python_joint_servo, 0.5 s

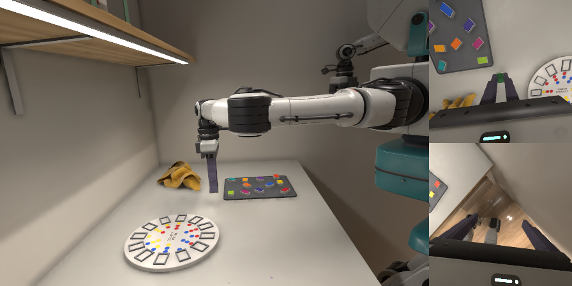R joints 152 26 -140 106 -39 71 -134, 407 -170 997, 0 0 -100, 0 -100 0, 128. L joints 97 73 -99 90 -87 88 -109, 453 463 839, 0 -1 -100, -81 58 -1, 19. Torso joints 270. Camera -257 863 1165, 84 -49 -21, -52 -85 -8
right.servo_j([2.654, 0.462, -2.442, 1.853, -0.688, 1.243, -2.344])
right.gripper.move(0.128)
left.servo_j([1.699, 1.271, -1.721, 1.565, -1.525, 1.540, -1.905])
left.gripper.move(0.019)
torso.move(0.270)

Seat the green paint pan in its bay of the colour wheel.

left.servo_j([1.683, 1.479, -1.684, 1.473, -1.561, 1.577, -1.846])
left.gripper.move(0.014)
